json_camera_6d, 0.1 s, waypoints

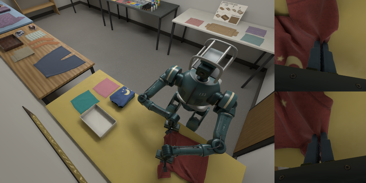R 271 329 1078, 4 66 75, -91 -28 29, 5. L 183 500 947, 1 67 75, -93 -28 26, 3. Base. Camera 1125, -2 -62 -78
{"right": {"position": [0.271, 0.329, 1.078], "rotation": [-0.402, 0.699, -0.591, -0.915, -0.277, 0.294], "gripper": 0.005}, "left": {"position": [0.183, 0.500, 0.947], "rotation": [-0.378, 0.693, -0.614, -0.926, -0.278, 0.257], "gripper": 0.003}, "base": [0.000, 0.000, 0.000]}

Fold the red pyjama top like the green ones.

{"right": {"position": [0.290, 0.310, 1.035], "rotation": [-0.414, 0.671, -0.615, -0.906, -0.242, 0.346], "gripper": 0.007}, "left": {"position": [0.199, 0.481, 0.906], "rotation": [-0.391, 0.638, -0.663, -0.920, -0.275, 0.277], "gripper": 0.000}, "base": [0.000, 0.000, 0.000]}
